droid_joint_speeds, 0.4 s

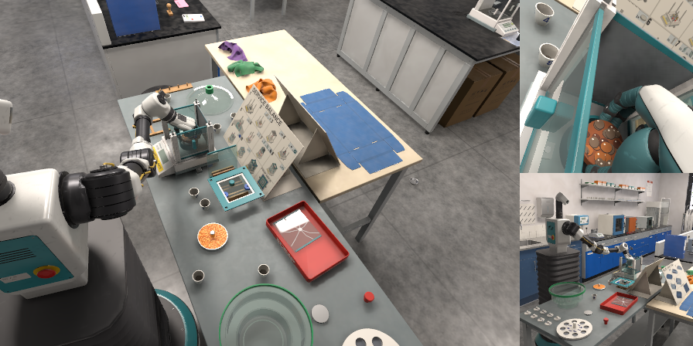R joints 47 6 41 -32 -89 93, 575 -403 113, 0 0 -100, -11 -99 -1, 49, tips 15 15 124, 24 79 125, 6 78 125, -10 40 61, -21 40 55. Torso joints 443. Base. Camera -490 -345 1123, 60 -23 -76, -29 -96 6

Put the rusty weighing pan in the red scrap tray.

[0.00, 0.00, 0.13, 0.00, -0.10, -0.07, 0.65, 0.000, 0.000, 0.000, 0.000, 0.000, 0.000, 0.000, 0.000, 0.000, 0.000, 0.001, -0.008, 0.000, 0.003, -0.006, 0.000, 0.000, 0.000, 0.000]
